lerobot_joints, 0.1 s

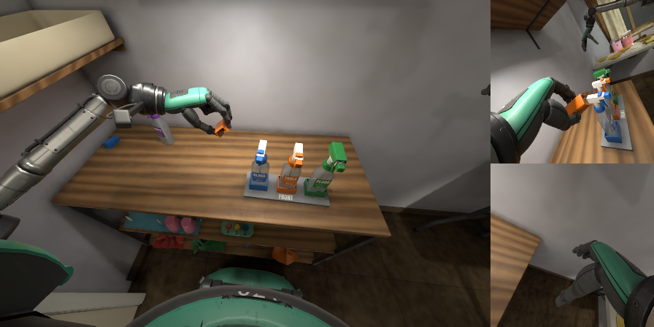R joints 68 88 -39 97 80 -77 18, 489 -498 351, 0 0 -100, 98 -17 0, 96, tips 15 -12 123, 21 106 124, 4 106 125, -13 107 122, -28 104 102. L joints 34 58 -24 115 114 -53 -39, 455 109 274, 7 -57 -82, -36 75 -55, 21, tips 15 -28 124, 23 -64 126, 7 -64 125, -10 -43 56, -22 -42 50. Torso joints 258. Base. Camera 127 9 544, 62 8 -78, 11 -99 -1
{"right_j1.pos": 67.8, "right_j2.pos": 87.6, "right_j3.pos": -39.4, "right_j4.pos": 96.7, "right_j5.pos": 80.0, "right_j6.pos": -77.0, "right_j7.pos": 17.8, "right_grip.pos": 100, "right_thumb_x.pos": 15.0, "right_thumb_y.pos": -12.0, "right_thumb_z.pos": 123.1, "right_index_x.pos": 21.1, "right_index_y.pos": 105.6, "right_index_z.pos": 124.2, "right_middle_x.pos": 4.0, "right_middle_y.pos": 106.3, "right_middle_z.pos": 125.3, "right_ring_x.pos": -12.5, "right_ring_y.pos": 106.7, "right_ring_z.pos": 121.6, "right_little_x.pos": -28.1, "right_little_y.pos": 104.4, "right_little_z.pos": 102.2, "left_j1.pos": 34.3, "left_j2.pos": 57.8, "left_j3.pos": -23.7, "left_j4.pos": 114.5, "left_j5.pos": 114.0, "left_j6.pos": -52.7, "left_j7.pos": -38.5, "left_grip.pos": 22, "left_thumb_x.pos": 14.8, "left_thumb_y.pos": -27.9, "left_thumb_z.pos": 124.4, "left_index_x.pos": 23.1, "left_index_y.pos": -63.6, "left_index_z.pos": 125.7, "left_middle_x.pos": 6.7, "left_middle_y.pos": -63.8, "left_middle_z.pos": 125.2, "left_ring_x.pos": -9.7, "left_ring_y.pos": -43.3, "left_ring_z.pos": 55.6, "left_little_x.pos": -21.8, "left_little_y.pos": -41.7, "left_little_z.pos": 50.4, "t1.pos": 257.8, "forward.pos": 0.0, "left.pos": 0.0, "turn_left.pos": 0.0}

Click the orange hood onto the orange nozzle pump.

{"right_j1.pos": 67.8, "right_j2.pos": 87.7, "right_j3.pos": -39.4, "right_j4.pos": 96.6, "right_j5.pos": 80.1, "right_j6.pos": -76.9, "right_j7.pos": 17.7, "right_grip.pos": 100, "right_thumb_x.pos": 14.9, "right_thumb_y.pos": -12.0, "right_thumb_z.pos": 123.1, "right_index_x.pos": 21.1, "right_index_y.pos": 105.6, "right_index_z.pos": 124.3, "right_middle_x.pos": 3.9, "right_middle_y.pos": 106.3, "right_middle_z.pos": 125.3, "right_ring_x.pos": -12.6, "right_ring_y.pos": 106.7, "right_ring_z.pos": 121.6, "right_little_x.pos": -28.2, "right_little_y.pos": 104.3, "right_little_z.pos": 102.2, "left_j1.pos": 55.1, "left_j2.pos": 47.5, "left_j3.pos": -37.9, "left_j4.pos": 113.2, "left_j5.pos": 98.7, "left_j6.pos": -60.8, "left_j7.pos": -24.8, "left_grip.pos": 6, "left_thumb_x.pos": 16.8, "left_thumb_y.pos": -48.7, "left_thumb_z.pos": 118.2, "left_index_x.pos": 22.2, "left_index_y.pos": -53.5, "left_index_z.pos": 122.6, "left_middle_x.pos": 5.9, "left_middle_y.pos": -54.5, "left_middle_z.pos": 121.6, "left_ring_x.pos": -9.8, "left_ring_y.pos": -42.8, "left_ring_z.pos": 55.9, "left_little_x.pos": -21.4, "left_little_y.pos": -41.5, "left_little_z.pos": 50.7, "t1.pos": 257.8, "forward.pos": 0.0, "left.pos": -0.1, "turn_left.pos": 0.0}
